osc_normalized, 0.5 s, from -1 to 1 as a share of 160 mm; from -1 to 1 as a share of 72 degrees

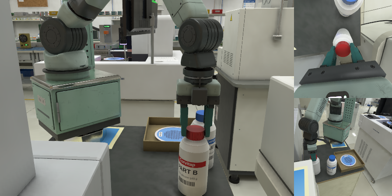R 487 73 167, 0 0 -100, 71 70 0, 44. Camera 829 -372 410, -73 62 -28, 65 76 -1

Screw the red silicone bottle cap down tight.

[0.000, -0.002, -0.002, 0.001, 0.001, -0.753, 0.27]
